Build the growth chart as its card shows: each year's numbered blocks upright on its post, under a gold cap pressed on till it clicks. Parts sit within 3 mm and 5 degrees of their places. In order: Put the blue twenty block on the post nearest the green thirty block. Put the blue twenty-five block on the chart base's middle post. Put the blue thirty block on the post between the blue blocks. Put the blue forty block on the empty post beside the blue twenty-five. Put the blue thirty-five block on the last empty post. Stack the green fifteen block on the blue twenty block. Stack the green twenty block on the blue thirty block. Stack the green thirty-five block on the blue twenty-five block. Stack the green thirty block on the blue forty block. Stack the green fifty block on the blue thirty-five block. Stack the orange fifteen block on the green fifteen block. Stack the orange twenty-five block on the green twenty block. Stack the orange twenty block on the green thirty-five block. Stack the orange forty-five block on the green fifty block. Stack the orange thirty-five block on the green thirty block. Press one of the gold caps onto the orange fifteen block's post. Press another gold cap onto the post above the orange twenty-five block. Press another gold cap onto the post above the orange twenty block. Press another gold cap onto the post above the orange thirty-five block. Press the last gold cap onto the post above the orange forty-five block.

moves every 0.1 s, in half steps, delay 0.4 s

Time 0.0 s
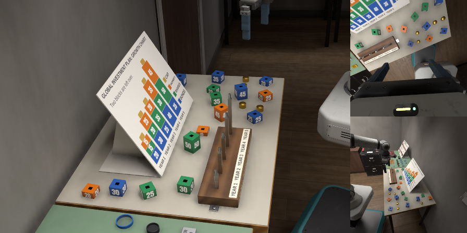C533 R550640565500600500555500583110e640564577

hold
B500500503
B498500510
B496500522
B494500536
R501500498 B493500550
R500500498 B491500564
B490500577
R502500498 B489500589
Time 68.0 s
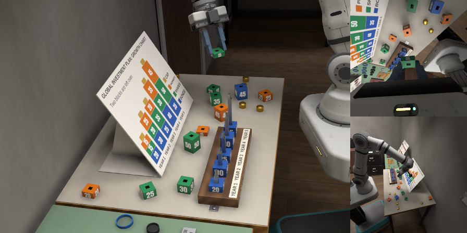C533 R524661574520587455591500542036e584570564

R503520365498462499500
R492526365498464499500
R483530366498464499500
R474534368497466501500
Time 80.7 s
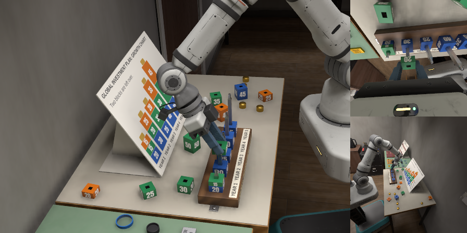C533 R517692496549586487525500597035e557583527

R500514500499498502515
R502506501500498500511
R502502501500500500500
hold
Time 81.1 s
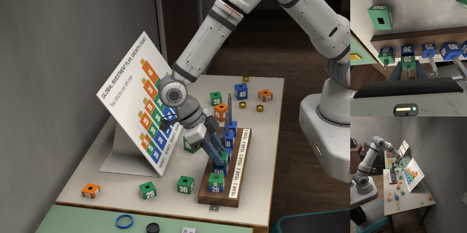C533 R517700496549586487525500597035e553587526

hold
R500500500
hold
hold
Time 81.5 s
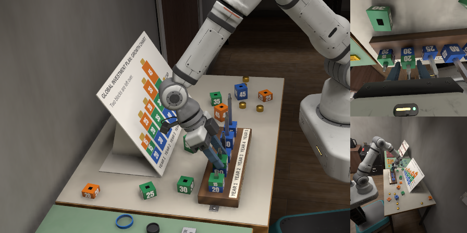C533 R517702496549587488524500597046e552588526

R500478500
R500454500
R500422500
R500406504
R500408522500498500500
R503426546500496500500
R504452586499492497500
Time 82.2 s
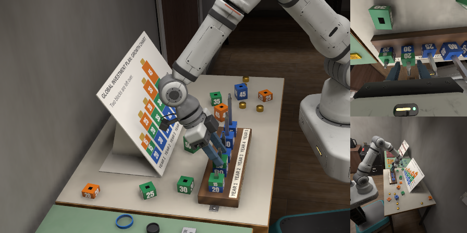C533 R517698496549587488524500597046e554586526

R506470617501488498500
R506488639500486500500
R507498643500484500500
R508510646500484500500
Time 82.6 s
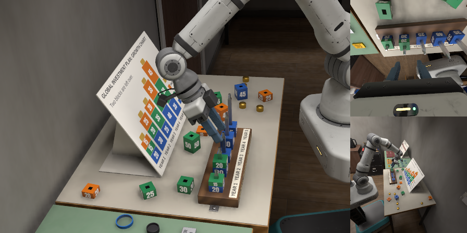C533 R518681500548587488523501597046e563579531

R506516645501484498500
R508522644502486501500
R507526643502486501500
R507532643502484501500
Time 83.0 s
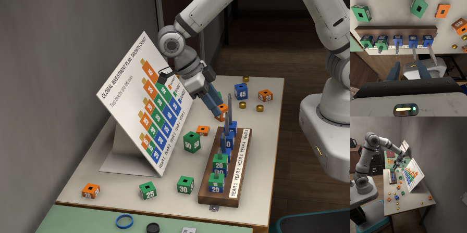C533 R519677526549587492515501599046e566576541

R505536642502484501500
R506542640502486501500
R506548639502486501500
R506556630503486499500
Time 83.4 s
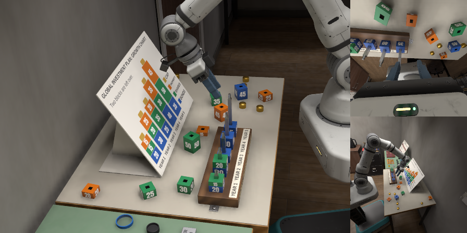C533 R520681554550587496505501600046e566576551

R503560614502488501500
R502558581502490501500
R502552548
R501540520
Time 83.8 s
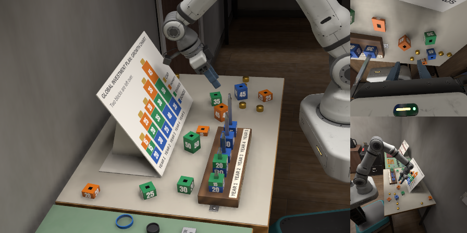C533 R521688582550587501496501600046e561580562

R500524506
R500510500
hold
hold
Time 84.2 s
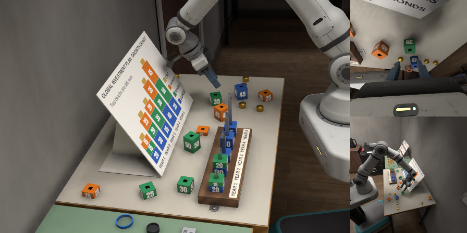C533 R522699599550587505490501599046e556586571

hold
R500520500500498500500
R500540500
R500554500
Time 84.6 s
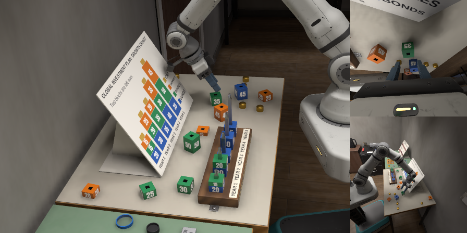C533 R522703600549587505490500599046e554587572

R500552500
R501538498
R500524500
hold
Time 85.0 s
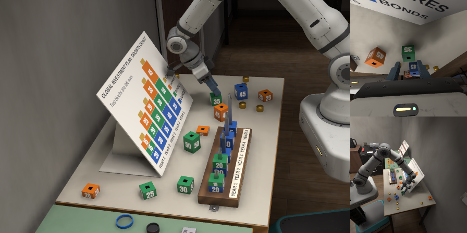C533 R522708600550587506489500599046e552589572

hold
hold
R500500500500500500460
R500500500500500500460
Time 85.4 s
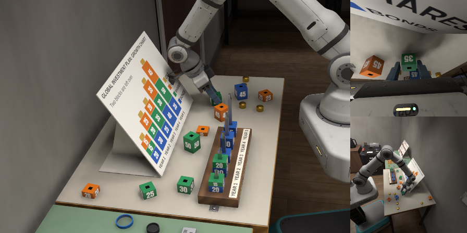C533 R522715600550587506489500599046e548593574

R500500500500500500460
hold
R500500500500500500464
hold
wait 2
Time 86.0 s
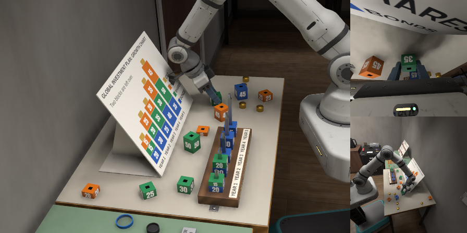C533 R522715600549587506489500599037e548593574

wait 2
R500480500
R501458498
R501424492
R501402481500502500500
R500386463500504500500
R499386444501506498500
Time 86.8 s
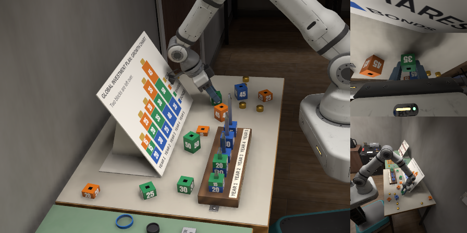C533 R522713600549587506489500599036e548593574

R500396420499510497500
R498408404498512499500
R500422390498514499500
R499436381500516500500
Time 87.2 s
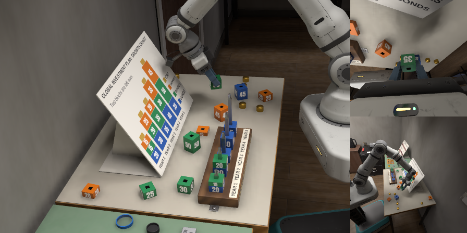C533 R522693595549587505490500600036e557584569

R500450373499516497500
R499462370498516499500
R499474366498516499500
R497484363498518499500
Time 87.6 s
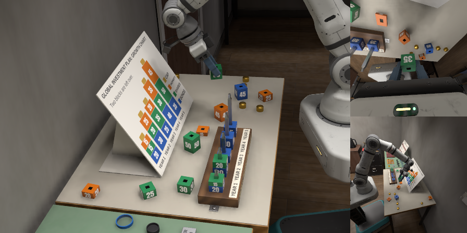C533 R522676575549587501498500600036e568576559

R497496363498518499500
R497508365498518499500
R498526367500516500500
R498540376500516500500
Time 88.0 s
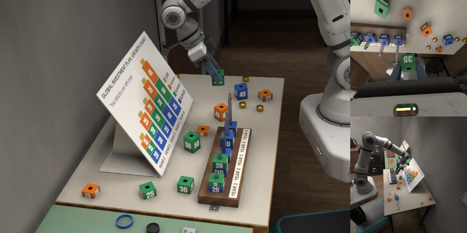C533 R522668549549587496509500600036e573572550

R499554402498514499500
R499558435497510501500
R498550467
R498536488
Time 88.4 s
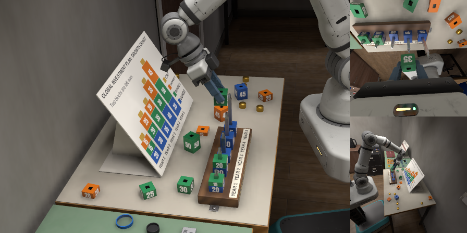C533 R521671523549587491519499598036e572573542

R499520497
R499512502
R500506500
hold
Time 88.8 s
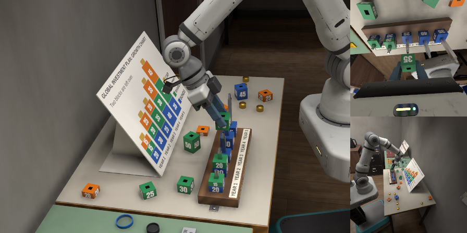C533 R521681511548587487525500597036e566576536

hold
hold
R499504502
R501510503
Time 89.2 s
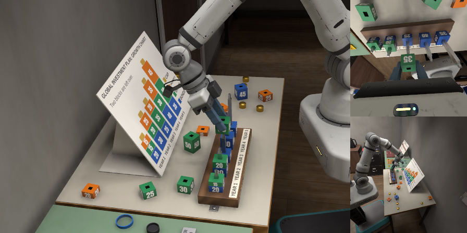C533 R521683511548587487525501597036e565577536

R501514503
R500516500
R500520500
R500528500
R500542500
R500554500
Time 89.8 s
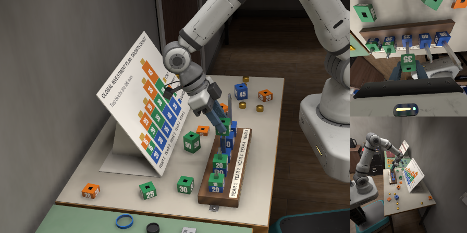C533 R521685511548587487525501597036e564578536

R500556500
R500550500
R502534501
R500522500500500500514
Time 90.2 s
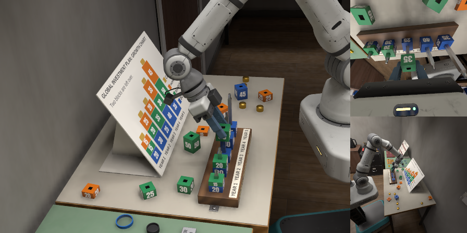C533 R521690511548587487525501597036e561580535

R500508500500500500510
hold
hold
hold
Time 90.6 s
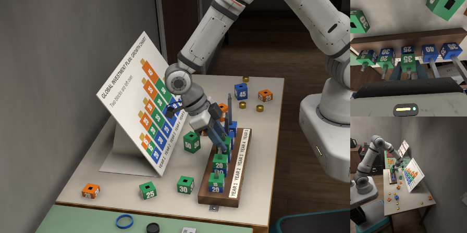C533 R521700511548587487525501597036e555584534

hold
R500482500
R500460500
R498432499
R495416496
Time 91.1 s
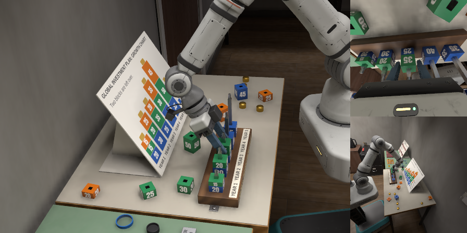C533 R521702511548587487525501597046e555584533

R482420486500502500500
R464438472
R440470456501506498500
R422498442501508498500
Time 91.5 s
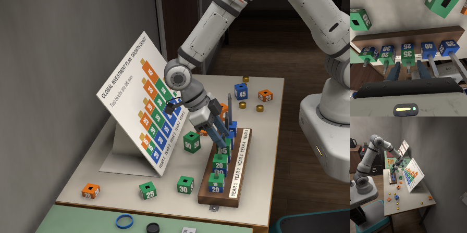C533 R521695511548587487525501597046e558581534

R412532434500508500500
R413556432500508500500
R426576442
R443582455497506501500
